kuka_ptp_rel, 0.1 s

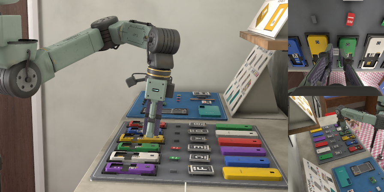R joints -48 109 84 116 -116 -91 -61, 609 -86 54, -13 3 -99, -14 -99 -1, 15. Torso joints 588. Base. Camera 551 -1239 369, 3 98 -19, 100 -3 1

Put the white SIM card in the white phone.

PTP_REL {A1 1.59, A2 -0.29, A3 -1.02, A4 2.56, A5 0.76, A6 0.93, A7 -4.23}
GRIP(11.8)
